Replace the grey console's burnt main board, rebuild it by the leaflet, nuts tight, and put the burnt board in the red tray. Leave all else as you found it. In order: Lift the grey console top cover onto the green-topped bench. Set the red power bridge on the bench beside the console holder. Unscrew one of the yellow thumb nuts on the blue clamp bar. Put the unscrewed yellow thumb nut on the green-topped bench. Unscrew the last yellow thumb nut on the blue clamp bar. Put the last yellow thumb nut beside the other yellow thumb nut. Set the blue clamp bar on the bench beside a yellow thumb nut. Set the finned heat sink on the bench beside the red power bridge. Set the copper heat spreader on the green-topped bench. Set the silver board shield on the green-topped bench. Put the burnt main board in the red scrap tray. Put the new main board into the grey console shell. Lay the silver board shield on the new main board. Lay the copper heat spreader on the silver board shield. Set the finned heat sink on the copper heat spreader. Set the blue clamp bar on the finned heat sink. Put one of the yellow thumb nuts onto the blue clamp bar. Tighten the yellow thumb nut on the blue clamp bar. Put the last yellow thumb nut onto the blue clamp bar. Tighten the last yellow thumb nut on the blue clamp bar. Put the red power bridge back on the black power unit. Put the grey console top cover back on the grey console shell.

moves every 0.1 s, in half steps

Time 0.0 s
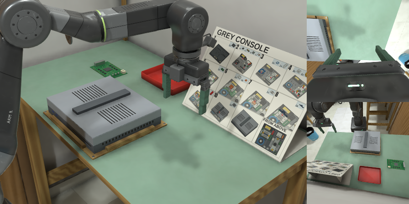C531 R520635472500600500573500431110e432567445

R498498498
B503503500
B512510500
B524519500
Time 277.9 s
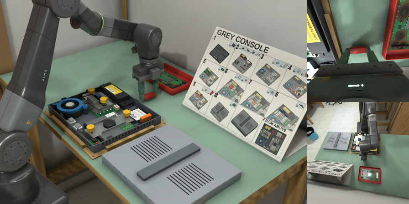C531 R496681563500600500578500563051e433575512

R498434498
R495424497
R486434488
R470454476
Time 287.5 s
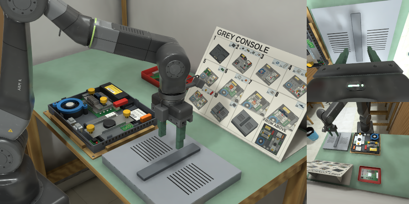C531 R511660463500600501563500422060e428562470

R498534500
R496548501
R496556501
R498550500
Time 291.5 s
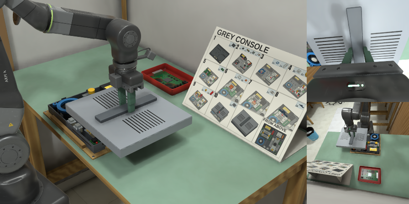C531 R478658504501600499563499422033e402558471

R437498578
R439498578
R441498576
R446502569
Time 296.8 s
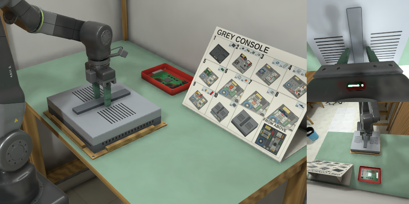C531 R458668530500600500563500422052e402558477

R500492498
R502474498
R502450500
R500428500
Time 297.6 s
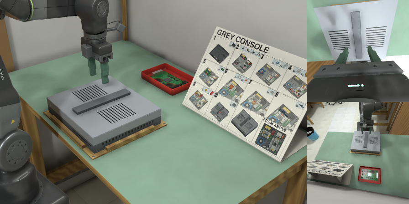C531 R456644528501600500563500422071e394557465

R445466454
R445478456
R456486464
R470492476
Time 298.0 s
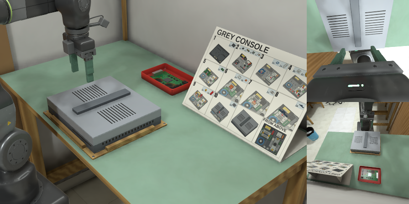C531 R444639519501600500563500422079e386559450

R484496486
R493498495
hold
hold
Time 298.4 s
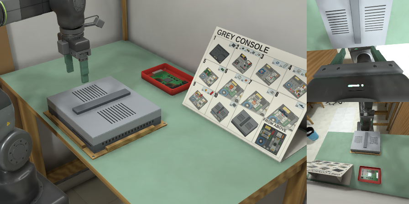C531 R442638517500600500563500422079e385560447

hold
hold
hold
hold
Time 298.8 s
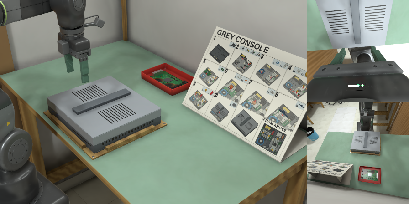C531 R442638517500600500563500422079e385560447

hold
hold
hold
hold
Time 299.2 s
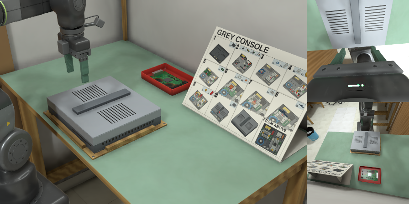C531 R442638517500600500563500422079e385560447

done
